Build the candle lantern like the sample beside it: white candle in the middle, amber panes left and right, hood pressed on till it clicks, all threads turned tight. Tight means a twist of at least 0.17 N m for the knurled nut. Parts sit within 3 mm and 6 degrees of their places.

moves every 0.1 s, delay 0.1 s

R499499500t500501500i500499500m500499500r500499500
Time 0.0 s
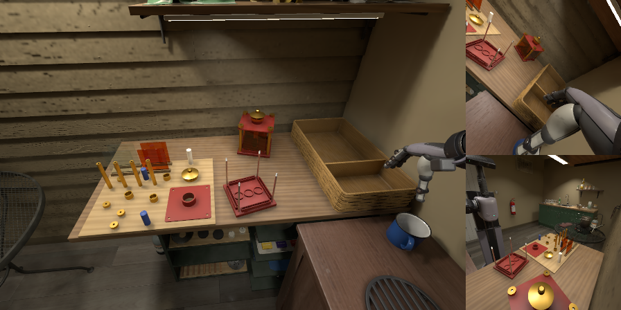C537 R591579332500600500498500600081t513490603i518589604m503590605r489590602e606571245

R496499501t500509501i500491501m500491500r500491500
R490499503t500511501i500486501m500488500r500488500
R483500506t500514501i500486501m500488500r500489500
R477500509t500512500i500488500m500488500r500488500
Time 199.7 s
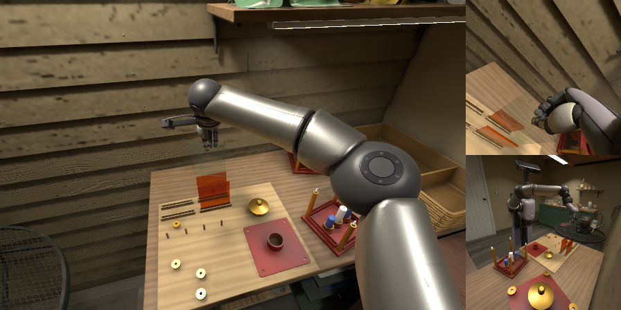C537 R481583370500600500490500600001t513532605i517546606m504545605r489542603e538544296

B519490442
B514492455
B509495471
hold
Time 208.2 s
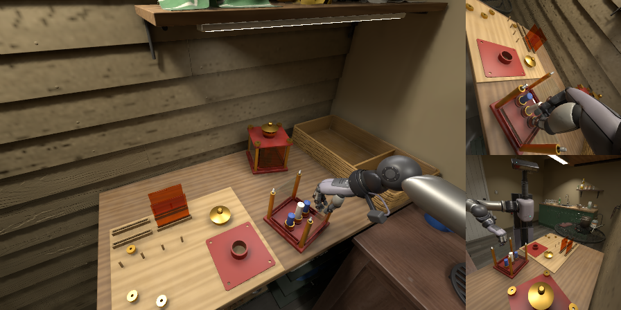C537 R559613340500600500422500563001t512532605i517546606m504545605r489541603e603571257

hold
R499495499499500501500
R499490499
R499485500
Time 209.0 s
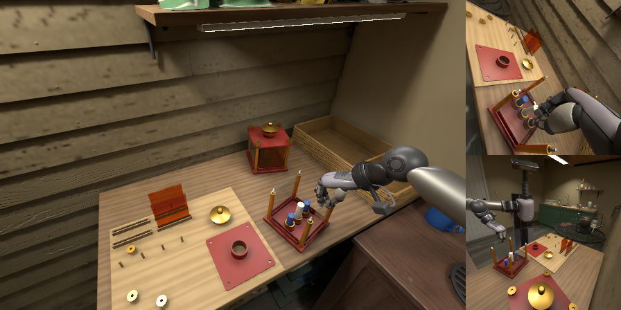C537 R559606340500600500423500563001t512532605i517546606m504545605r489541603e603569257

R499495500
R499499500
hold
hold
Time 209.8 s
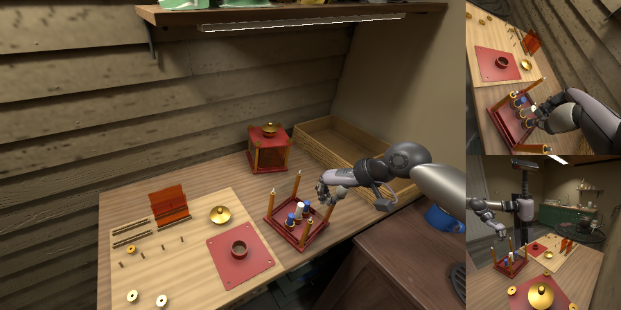C537 R559606340500600500423500563001t512532605i517546606m504545605r489541603e603569257

R498506500
R498506500502501498500
R498506500
R498506499
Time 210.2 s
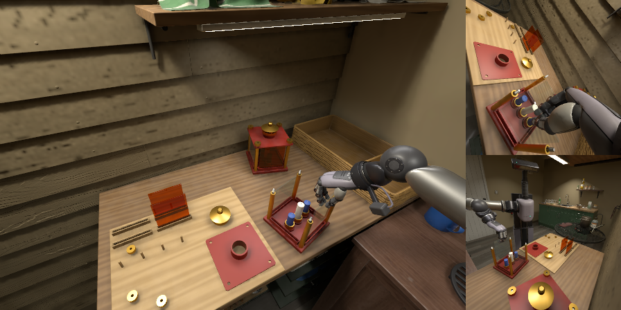C537 R559608340502600502423501564001t512532605i517546606m504545605r489541603e603569257

R499507499
R499507499
R499507500
R499506500t501504499m500499499
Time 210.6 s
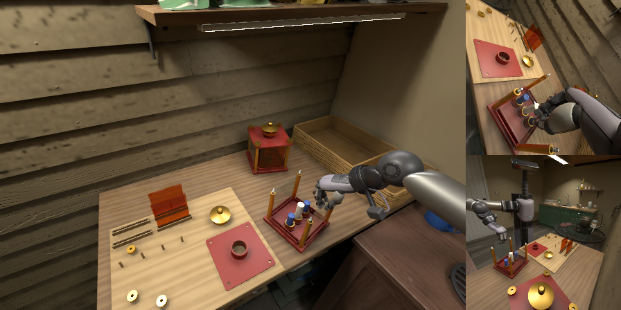C537 R559610340503600502423501564001t512532605i517546606m504545605r489541603e603570257

R499506500
R499506500
R499506499
R499506499
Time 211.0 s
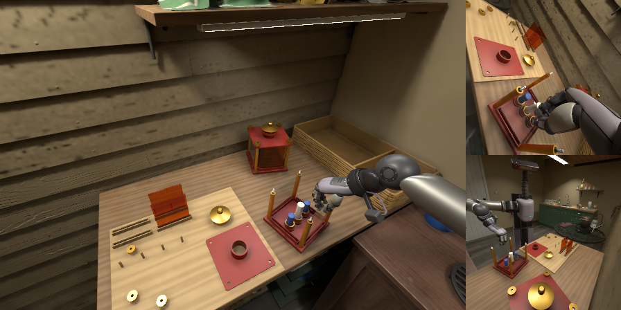C537 R559613340503600502423501564001t513532605i517546606m504544605r489541603e603570257

R499505499
R500505500499500501500
R499499500500500500500
R499498500499500500500
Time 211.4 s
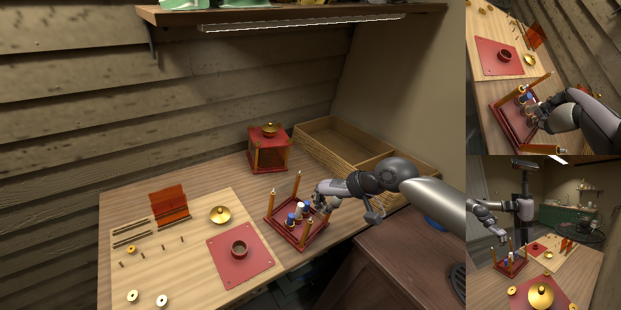C537 R559614340502600502423500564001t513532605i517546605m504544605r489541603e603571257

R498498499500500500500
hold
hold
hold
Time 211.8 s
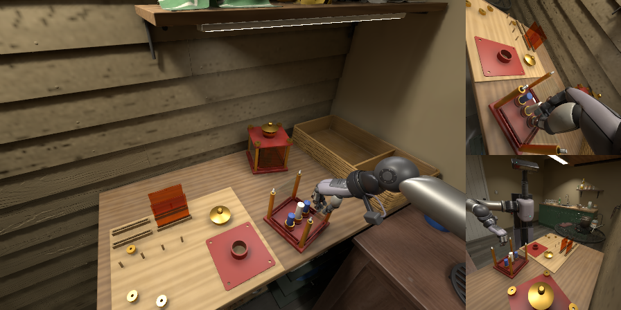C537 R558614340502600502423500564001t513531605i517546606m504544605r489541603e603571257

R499494500499500501500
R499490500
R499484500500500500500t499505498
R499482500
R499481500
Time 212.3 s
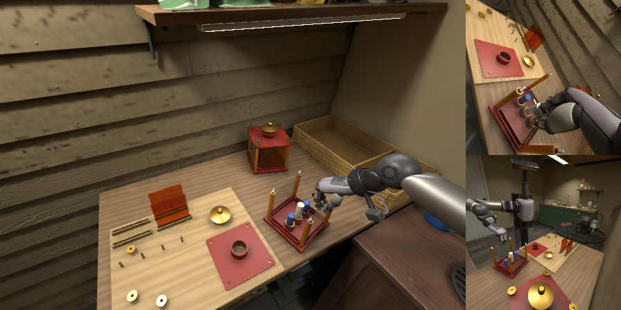C537 R558611340501600501423500564001t513532605i517546606m504544605r489541603e603570257

R499483500
hold
hold
hold
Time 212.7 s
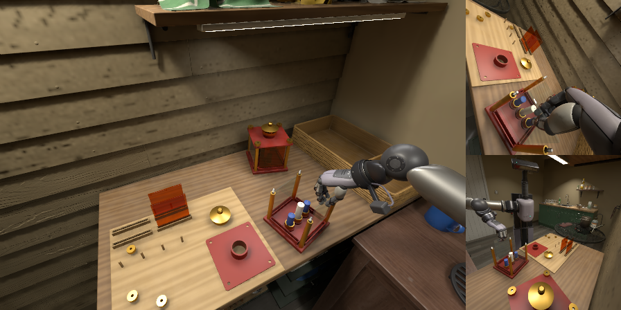C537 R558606340502600502423500564001t513532604i517546606m504544605r489541603e603569257

R500500500
hold
hold
hold
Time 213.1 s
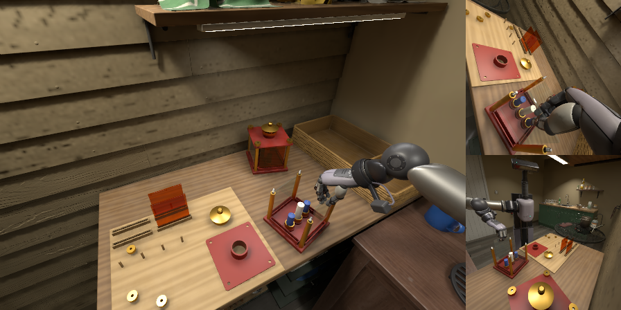C537 R559606340502600502423500564001t513532604i517546606m504544605r489541603e603569257

R499500499501500499500
R498501499501499499500
R498504499502499499500
R498505500503499499500
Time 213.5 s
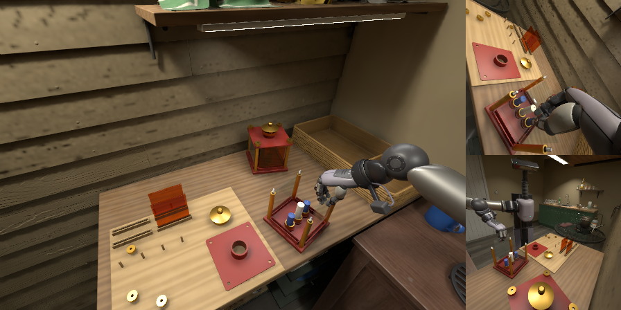C537 R559606340502600502423500564001t513532604i517546606m504544605r489541603e603569257

R499506500503499499500
R499506500
R499507499
R499507500
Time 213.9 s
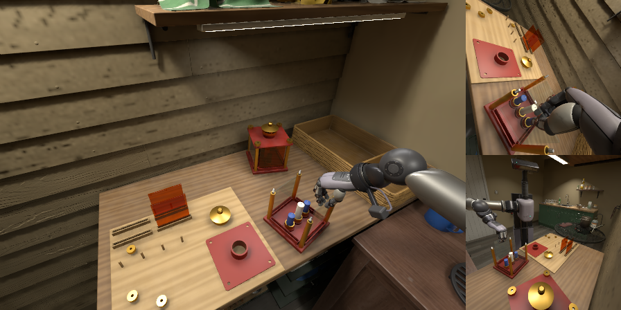C537 R559609340503600505422499563001t513532604i517546606m504544605r489541603e603570256

R499507500
R499506500
R499506499
R499507499
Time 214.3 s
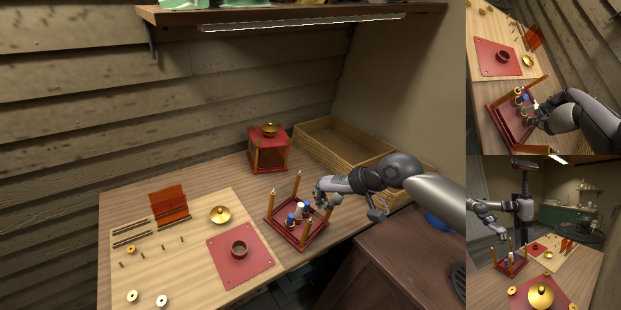C537 R559611340503600505422499563001t513532604i517546606m504544605r489541603e603570256

R499507499
R499506500
R499505500
R499505500
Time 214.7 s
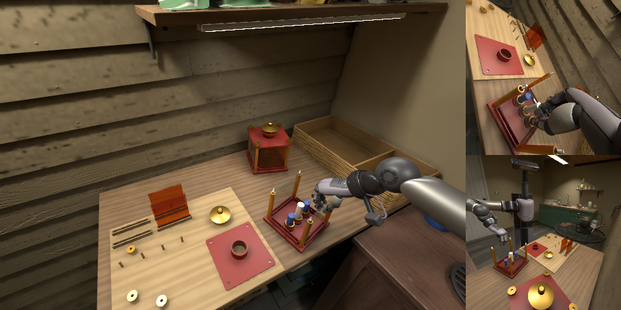C537 R559614340503600505423499563001t513532604i517546606m504544605r489541603e603571256

R500505500500500501500
R499499500500500500500
hold
R499498500499500500500
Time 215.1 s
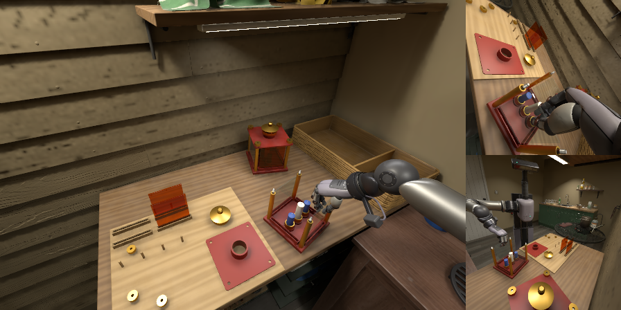C537 R559614340502600505423498563001t513532604i517546606m504544605r489541603e604571256

hold
hold
hold
hold
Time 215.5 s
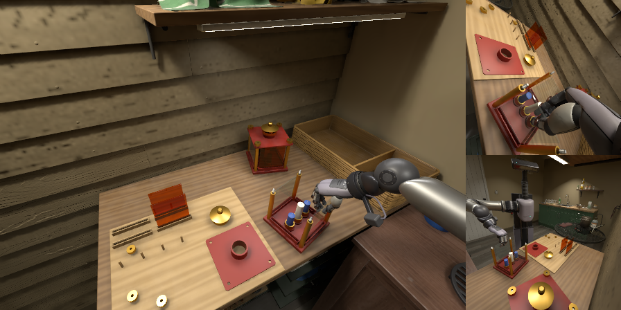C537 R559614340502600505422499563001t513532604i517546606m504544605r489541603e603571256

R499495499
R499491499
R498485499
R498482499
R499481499
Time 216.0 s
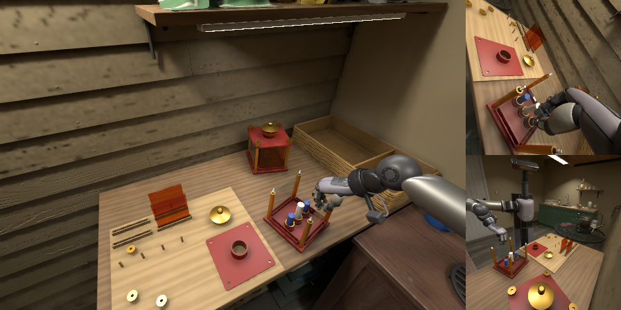C537 R558611340502600505423499563001t513532604i517546606m504544605r489541603e603570256

R499483499501500500500
hold
hold
R499499500
